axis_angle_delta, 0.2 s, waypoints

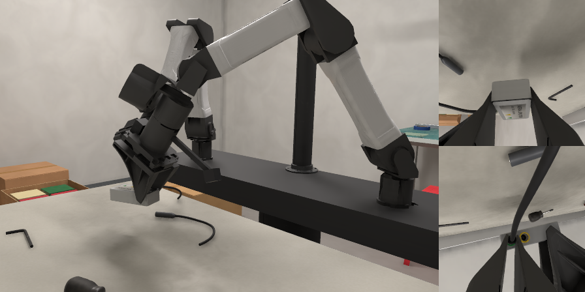R 416 -89 882, 71 47 -53, -35 88 32, 9. L 447 -7 884, 19 -53 -83, 94 35 -1, 41. Camera 844 609 1100, -68 -72 -16, -73 69 1

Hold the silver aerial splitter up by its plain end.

right position: 0.2 0.1 0.0; rotation: 0.56 0.38 0.74 0.2; gripper: 0.0
left position: 0.1 0.1 0.0; rotation: 0.67 -0.53 0.52 0.4; gripper: 3.1
